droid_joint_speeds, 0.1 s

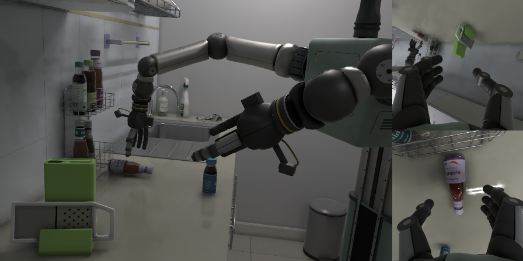R joints 106 52 -127 73 -64 11 -133, 608 -486 105, 11 -6 -99, -43 -90 0, 97, tips 0 -58 145, 23 56 147, 0 56 147, -23 56 147. L joints 97 88 -91 123 -36 16 3, 545 254 319, 53 -67 -52, 72 68 -14, 60, tips 0 40 145, 23 -37 146, 0 -38 147, -23 -38 146. Torso joints 820. Base. Camera 755 886 502, -26 -94 -22, -96 26 6

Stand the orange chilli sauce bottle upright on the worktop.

[-0.08, -0.02, 0.00, -0.02, 0.06, -0.02, 0.02, 0.24, 0.000, 0.027, 0.000, 0.000, -0.017, 0.000, 0.000, -0.017, 0.000, 0.000, -0.012, 0.000, 0.00, 0.00, 0.00, 0.00, 0.00, 0.00, 0.00, 0.52, 0.000, 0.000, 0.000, 0.000, 0.000, 0.000, 0.000, 0.000, 0.000, 0.000, 0.000, 0.000, -0.001, 0.000, 0.000, 0.00]
